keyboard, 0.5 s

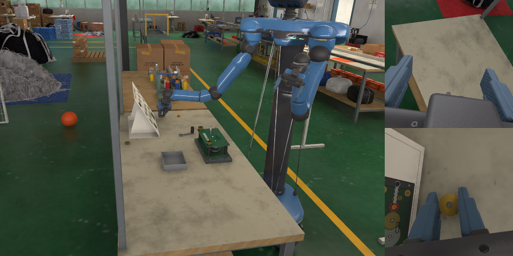R -203 789 2218, -25 84 49, 90 0 44, 26. L 434 382 1411, -47 54 -70, -88 -25 40, 94. Base. Camera 1621, 1 37 93, 100 -3 0

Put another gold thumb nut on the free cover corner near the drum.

R> d21 r42 s87 k1 q7 l2 x26
